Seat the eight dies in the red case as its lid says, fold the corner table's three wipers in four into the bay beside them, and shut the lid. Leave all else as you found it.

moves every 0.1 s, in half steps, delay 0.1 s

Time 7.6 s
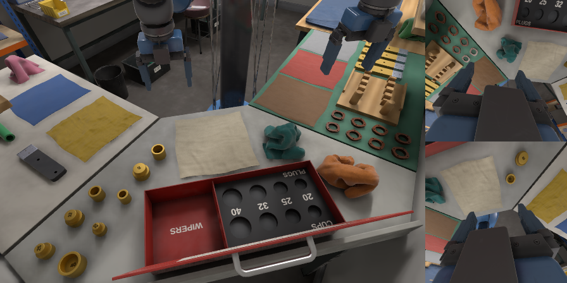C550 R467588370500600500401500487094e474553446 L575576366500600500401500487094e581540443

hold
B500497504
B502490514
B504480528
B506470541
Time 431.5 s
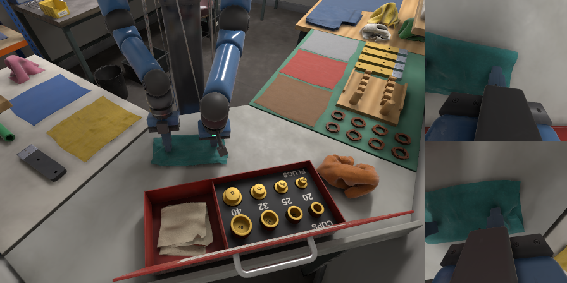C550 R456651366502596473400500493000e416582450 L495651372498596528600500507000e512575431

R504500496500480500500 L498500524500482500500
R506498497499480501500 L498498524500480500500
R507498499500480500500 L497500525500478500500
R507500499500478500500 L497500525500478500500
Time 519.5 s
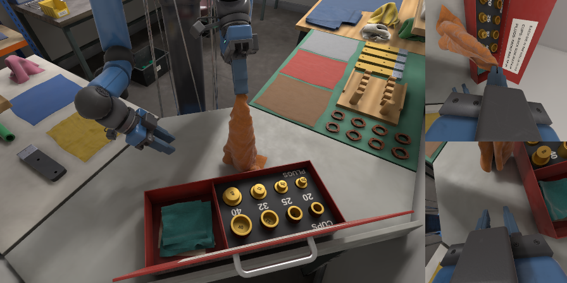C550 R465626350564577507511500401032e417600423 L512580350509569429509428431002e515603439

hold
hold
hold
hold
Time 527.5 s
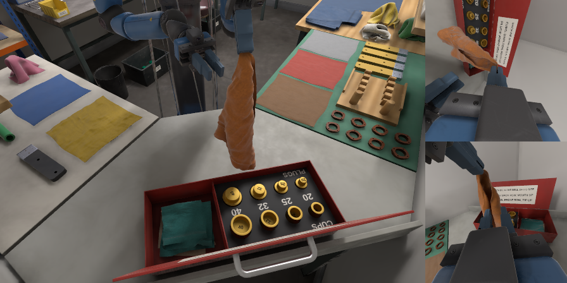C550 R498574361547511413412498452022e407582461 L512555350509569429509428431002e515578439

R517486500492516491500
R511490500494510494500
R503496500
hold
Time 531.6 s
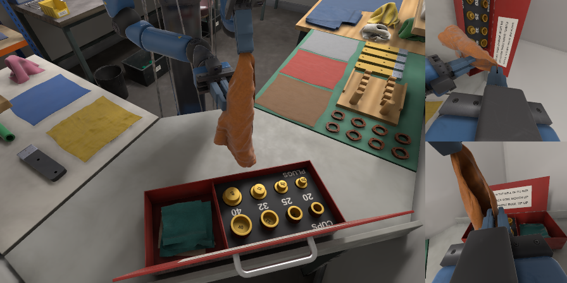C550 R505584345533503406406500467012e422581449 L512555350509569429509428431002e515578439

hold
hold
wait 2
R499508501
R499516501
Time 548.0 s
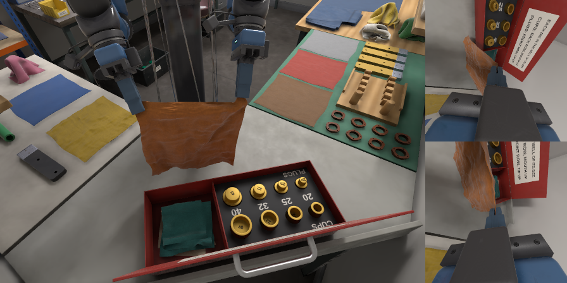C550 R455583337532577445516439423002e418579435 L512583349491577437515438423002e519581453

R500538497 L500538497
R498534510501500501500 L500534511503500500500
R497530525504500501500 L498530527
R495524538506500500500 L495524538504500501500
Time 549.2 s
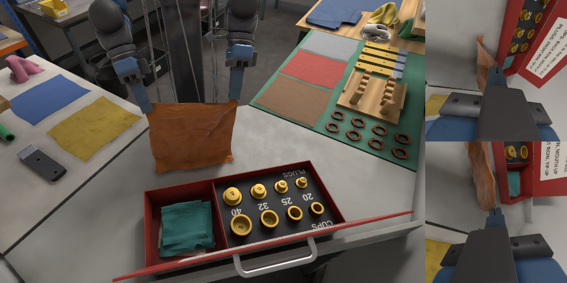C550 R452600358531582452517445418002e412582456 L509600369490582443516445418002e520581476

R494524542504500501500 L494524542504500501500
R495528541506500503500 L495528541506500500500
R494530540507500501500 L495532538507500501500
R494532537506500500500 L495534535507500501500
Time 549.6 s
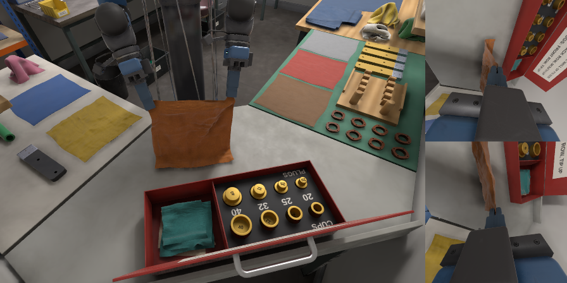C550 R451606367530584455517449416002e409581465 L508606379490584447517449416002e521580485

R495534535506500500500 L495534535506500500500
R494536534507500501500 L495534535504500501500
R494538534506500503500 L495536535506500503500
R495540532504500501500 L497540531507500501500
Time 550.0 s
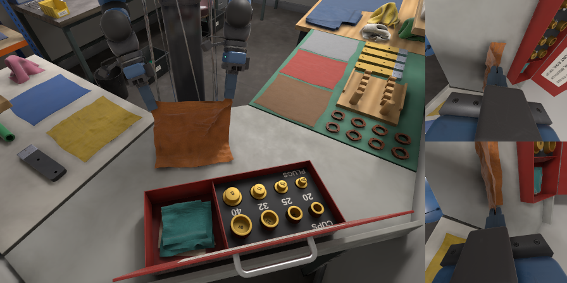C550 R450614375529586459517453414002e406580472 L507614387489586450517452414002e522577493

R497540528506500500500 L495540527
R497534523 L495536524503500500500
R497528520504500501500 L498530518504500501500
R497516511 L500516511
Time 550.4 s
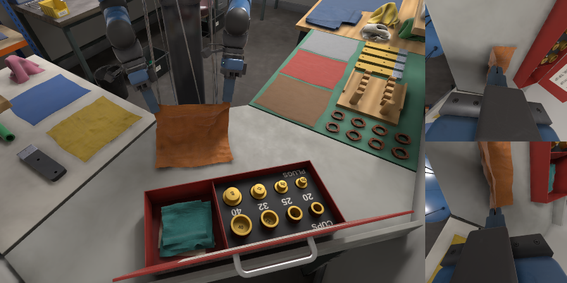C550 R449622381529588461517455412002e404579477 L506622392488587453518455412002e524575499

hold
R500500500
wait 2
R500502486504500501500 L500500486504502499500
R499504473508502503500 L502502470508502500500
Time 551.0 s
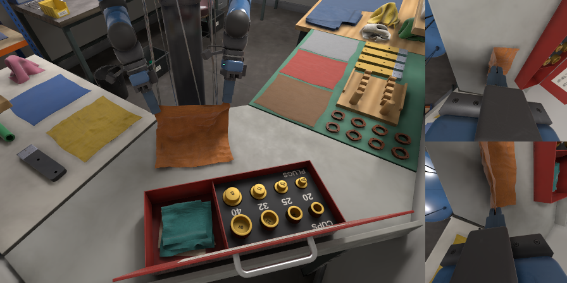C550 R449623382529588462518456412002e403579478 L506623393488588454518456412002e524575500

R499506465516504504500 L501506458513502502500
R500508460518504504500 L501508452518502502500
R499510462518504504500 L502510456518502502500
R499512467518502504500 L502512462518502502500
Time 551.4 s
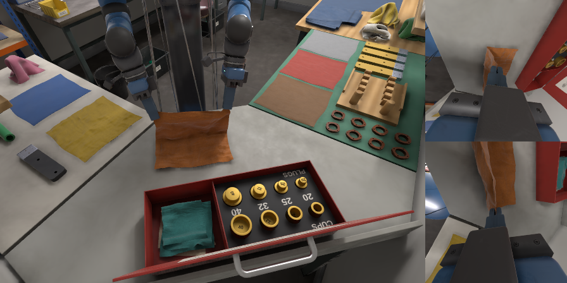C550 R449625375526592470516466408002e408581467 L506624385486592462516465408002e521579486

R500512475518502504500 L502512467518502502500
R500512477517502506500 L500512469518502502500
R499514476516502504500 L502514470518502502500
R499516476517502503500 L502514470518502502500
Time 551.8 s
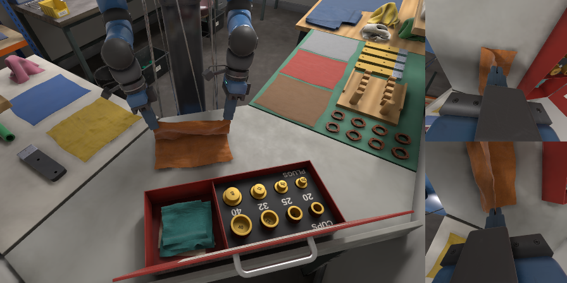C550 R449628369522596483516479404002e413582454 L506627377485596476515478404002e520582471

R500518477520502503500 L500518472518502502500
R500520477518502504500 L499520473520502503500
R499522479518502504500 L500522475520502503500
R499522482517502503500 L502524476518502502500
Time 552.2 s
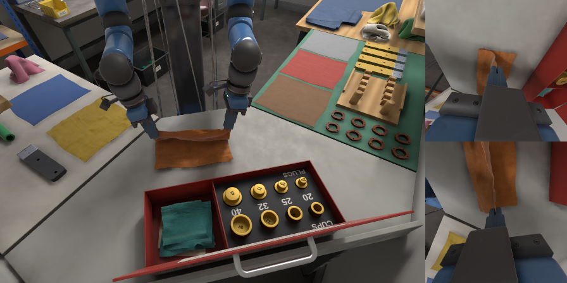C550 R449632363519598496515493401002e416581443 L507632371483598490514492401002e519581456

R499522482517502503500 L502524476517502500500
R500526480518502504500 L502524476517502503500
R500530480518502504500 L500530477518502502500
R502534482517502503500 L500536477518502502500
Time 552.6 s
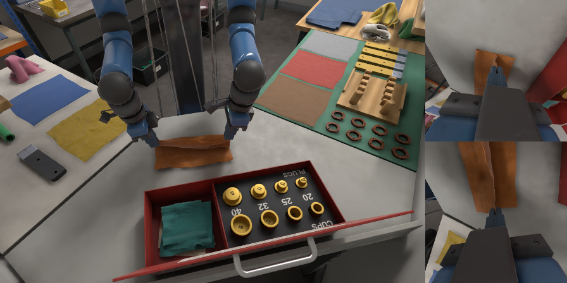C550 R449637359517598509513507401002e419578431 L507637365481598504512506401002e519579443

R500540483517502503500 L500540477518502502500
R499542482517502503500 L502542479518500502500
R499536484514502503500 L502536482514500500500
R499528490511500503500 L500528486511502500500
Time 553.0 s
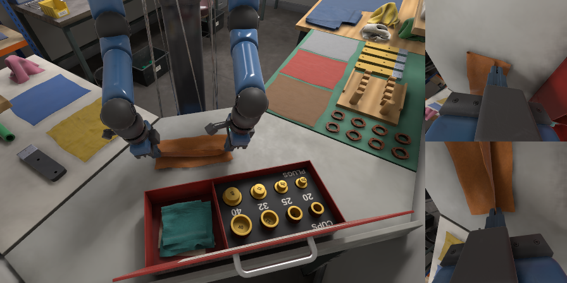C550 R449646355515596522512520403002e421572418 L507646360480596518511521403002e519574428

R499516496507500501500 L500516494
hold
hold
L500500503
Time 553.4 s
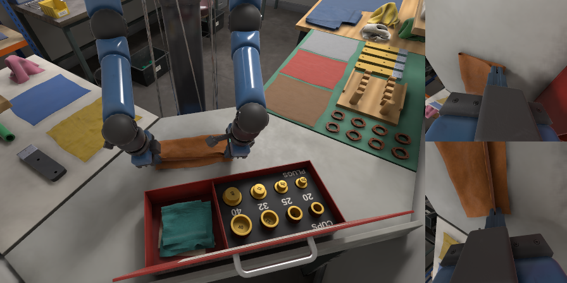C550 R449650353514595528511526404002e423568411 L507650358480595523510526404002e519570421

hold
hold
R500500497499500501510 L500502500499500499510
R500500497494500503512 L501500499497500497512
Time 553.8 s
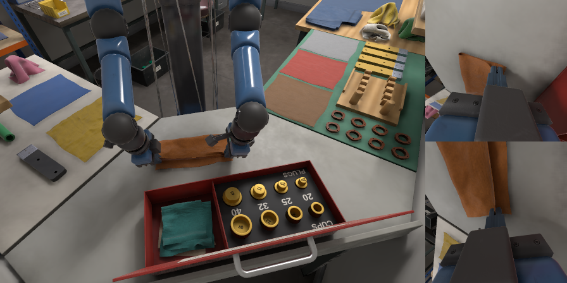C550 R449650353514595527511526404002e423568411 L507650358480595523510525404002e519570421

R500500497493498504500 L500500497494502494500
R501500496491498503514 L501502496492502494514
R502500490489498506500 L503504492489502491500
R502504487487498507500 L503504489487500490500
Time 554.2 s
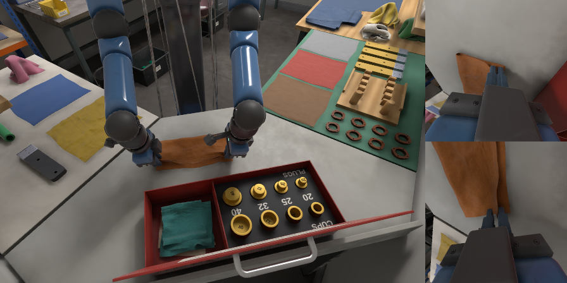C550 R449650352512597523511521403016e423570413 L507650358483597519510521403012e518572423

R502504484484500507500 L503502486487500490500
R500502483484500507500 L504502484487502490500
R502500482486498505500 L504502484489502491500
R502502482486500503500 L504502484487500493500
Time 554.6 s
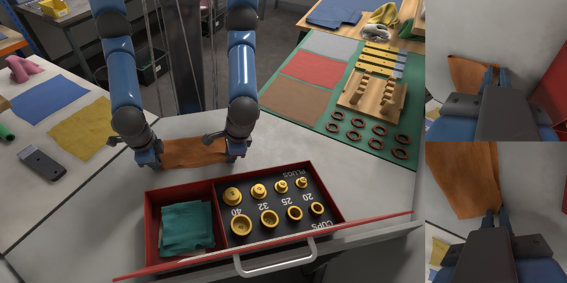C550 R449651349506599512511511401016e424571416 L508651355491599510511511401016e517573426

R502502482487500501500 L504500482487500496500
R503500483492500500500 L503498483490500498500
R502496484493500499500 L504496484493500499500
R502492487 L503492486494500500500
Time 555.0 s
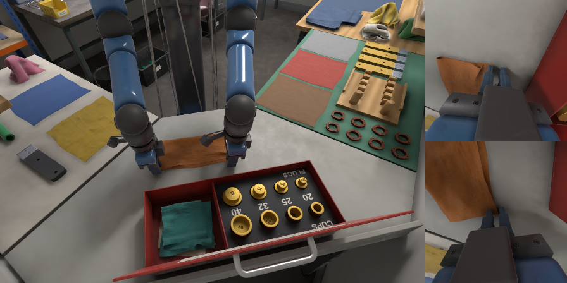C550 R449651345505600503511503401016e424571417 L509651351494600501511502401016e517574427

R500484492497500497500 L502484490
R500474494499500496500 L501476496499500504500
R500470503500500494500 L500470503499500507500
R499470507501500493500 L499468507500500508500
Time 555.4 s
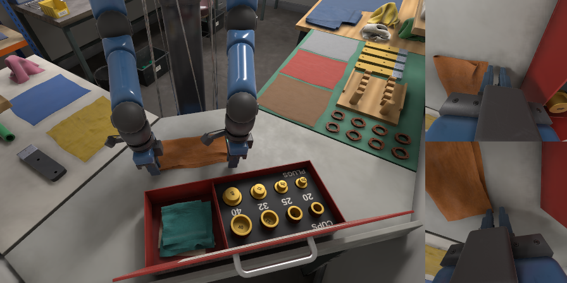C550 R450648343507600501511500401016e424572417 L509648349493600499511500401016e517574428

R499480507 L499480507
hold
hold
hold
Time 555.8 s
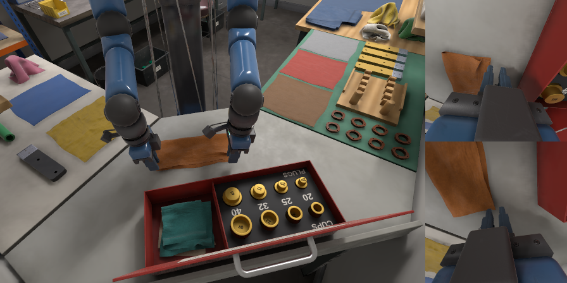C550 R449644344510600501511500401016e422573419 L509644350490599499511500401016e518575430

hold
hold
R500500503499494499484 L497500503499504499484
R503500506500488497500 L496500504497512497500
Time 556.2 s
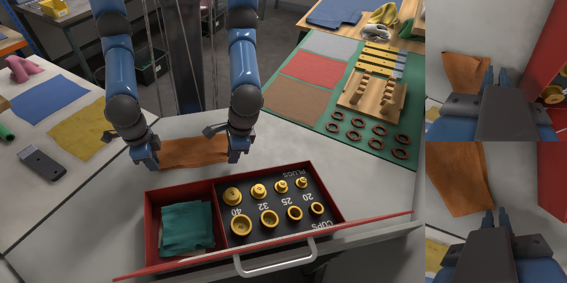C550 R449644344510600501511500401016e422573419 L509644349490599499511500401016e518574429

R503502509501480499500 L494502508497520497500
R503502511503474500500 L493502510496526496500
R504502516504468499500 L490502513496532493500
R507502518503464497500 L489504514496534493500
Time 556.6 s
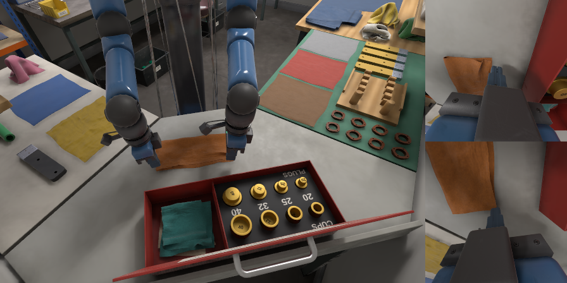C550 R450644345511599504525501403000e422573419 L508644351492600498497497400000e517575432

R507502518503462497500 L489504514493536493500
R505504517503462497500 L489502514493536493500
R505504517503462497500 L487502515496536493500
R505502517503462497500 L489504514496536493500
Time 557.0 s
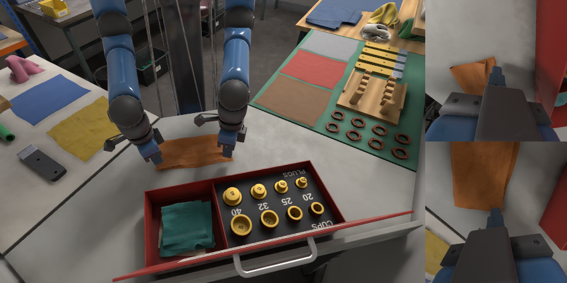C550 R451645349511599509552502414000e423573419 L505645354497600495470494405000e516577436

R505502517503462497500 L489504514493536493500
R505502517503462497500 L487502513493538493500
R504502518504462499500 L489504514494536491500
R504504518503462500500 L489504514494536491500
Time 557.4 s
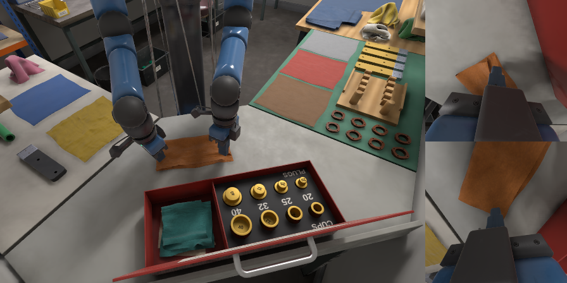C550 R453646353509599514574503433000e424573420 L503646357500600491444492418000e515578441

R505504517503462497500 L487502513496536493500
R505502517503462497500 L487502513494536494500
R505502517503462497500 L487504513494536494500
R504504518503462497500 L489504514494536491500
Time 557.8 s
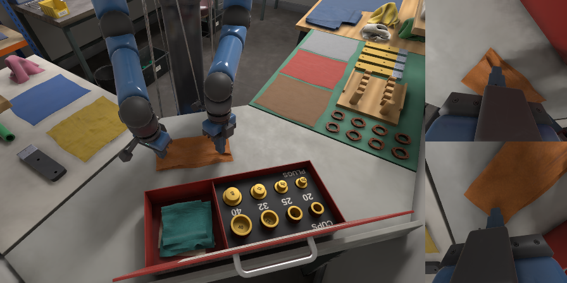C550 R454646357506598519591503458000e425573420 L500646360503599486423493437000e515580446

R503504517503462497500 L487502513494536491500
R504502516503462497500 L486502514494536494500
R504502516501464499500 L487502513494536494500
R504502516503466500500 L489504514496534493500
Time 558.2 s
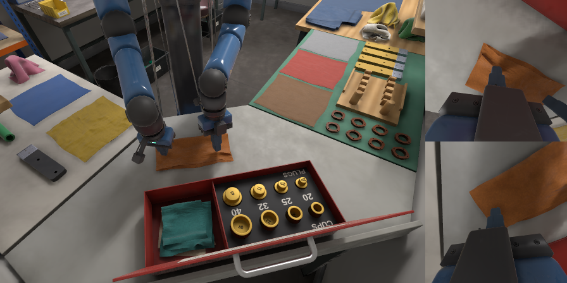C550 R455647360502597522599501487000e426573420 L497647363504598481408496461000e515581451

R504504513504472499500 L490504510494528494500
R503504509501480499500 L491504508496522496500
R500504506501486499500 L494504506497516497500
R500504503501492499500 L496504501499510499500
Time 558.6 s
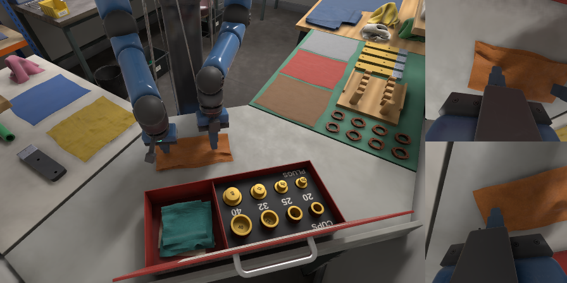C550 R456648363498597524600501508000e427573421 L495648365503597477402499482000e516581455

R501508501500496500500 L499510501
R501514501 L499514501500502500500
R499516501500498500500 L500516500
R499516501 L500514500
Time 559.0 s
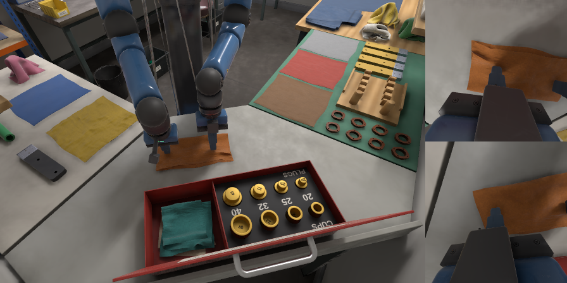C550 R456650364497597524599500513000e427573421 L494650366503597476401500487000e516581455

L500508500
R501502499
R500502500
hold
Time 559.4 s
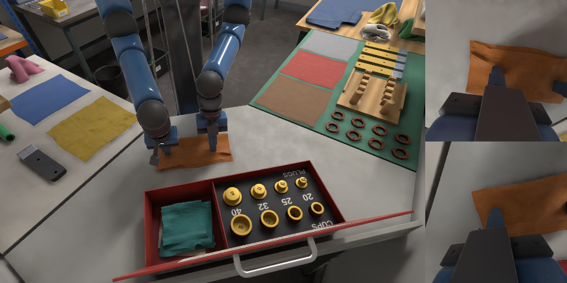C550 R456652364497597524599500513000e428572420 L494652366503597476401500487000e516581455

hold
hold
R500502508500508500500 L500502500500508500500
R501502518500516500500 L501502499500514500500
R500502525500518500500 L501502499500518500500
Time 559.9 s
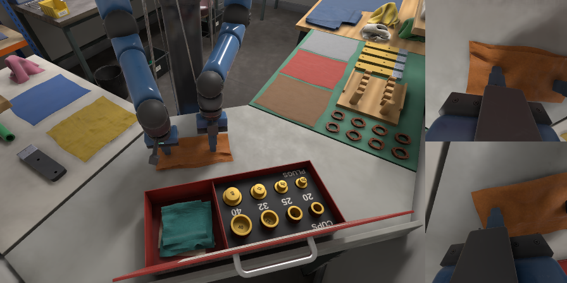C550 R456652365498597524600500509000e427573421 L494652365502597476400500491000e516581455

R501502527500520500500 L501502499500520500500
R501502527500520500500 L501502499500520500500
R502502528500522500500 L501502499500520500500
R504502530503522500500 L499502499500522500500
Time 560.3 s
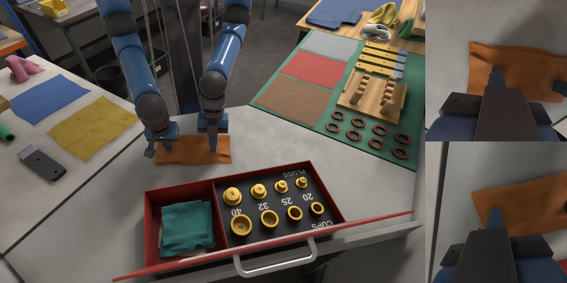C550 R456652370501597523600500494000e425576427 L494652365498597476400499506000e516581455

R504502530503522500500 L499502499500524500500
R505502531500524500500 L499502499500524500500
R507502533500526500500 L497502497499524499500
R507502533500526500500 L497502497499524499500
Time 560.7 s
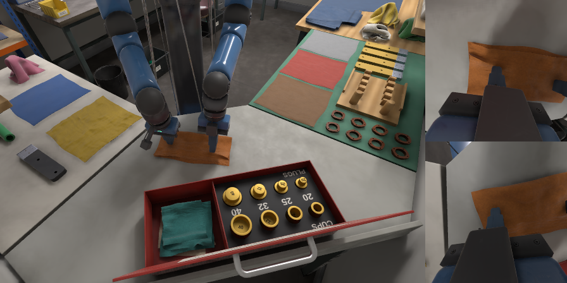C550 R457652377506597523597500477000e422578433 L494652365494597476403500524000e517581455

R508502531500524500500 L496502499500526500500
R508502531501526499500 L496502499500526500500
R510502533503526500500 L494502497500526500500
R511502531501526501500 L493502499500526500500
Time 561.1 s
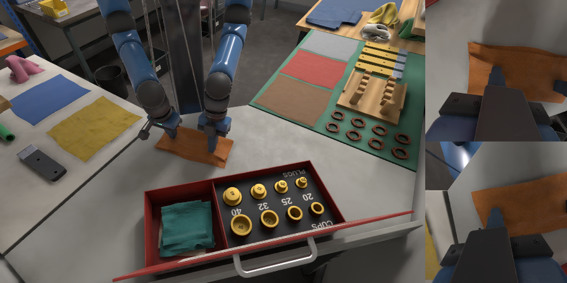C550 R459652383510597522591500458000e420580441 L493652365490597477409500542000e517581455

R512502533500526500500 L492502500500526500500
R514502531501526499500 L490502501500526500500
R512502530501528499500 L490502501501528499500
R514502531500528500500 L491502503501528499500
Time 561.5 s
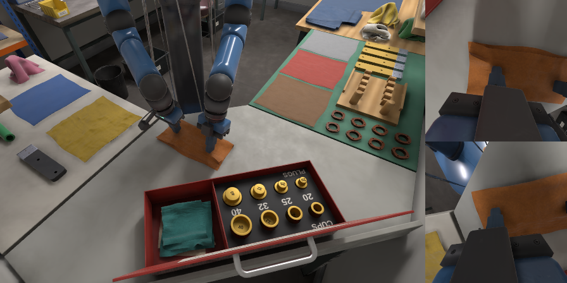C550 R462652390514597519581500441000e417581447 L491652364486597480419501559000e517581453

R515502530500526500500 L491502503500526500500
R517502528501526499500 L490502501500526500500
R518502527501526499500 L489502503501526501500
R517502526500526500500 L487502504501526501500
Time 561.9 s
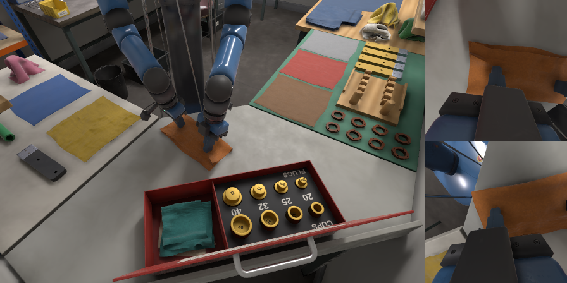C550 R465652396518597516568500426000e414582453 L489652365483597483433501574000e516581452

R517502526501526501500 L490502504500524500500
R517502523500526500500 L489502506500524500500
R518502521501524499500 L487502507500524500500
R518502521501524499500 L487502507500524500500
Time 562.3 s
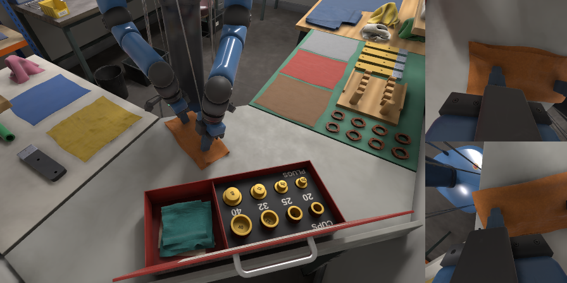C550 R469652401520597512552500415000e412582457 L487652366480597487448500585000e516581450

R517502520500524500500 L489502506500524500500
R515502519500522500500 L489502506501522501500
R517502517500522500500 L487502507501522501500
R517502514501520499500 L487502507500522500500
